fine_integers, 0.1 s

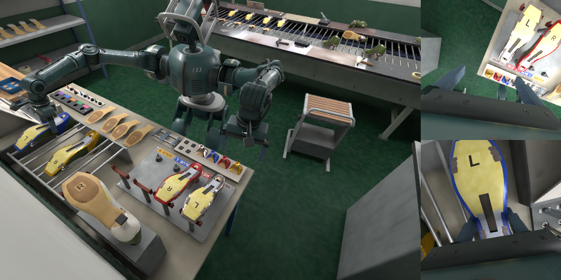R 571 -501 952, 17 -8 -98, -22 -97 4, 63. L 535 392 1126, 0 0 -100, 0 -100 0, 110. Base. Camera 969 433 1620, -65 -22 -72, -35 94 3
57097,-50106,95205,30465,-3352,2801,6312,53523,39221,112650,31416,12,-14,11000,0,0,0

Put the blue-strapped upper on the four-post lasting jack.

56948,-49969,95699,30450,-3351,2871,5198,53451,39285,112658,31402,9,3,11000,1,3,0
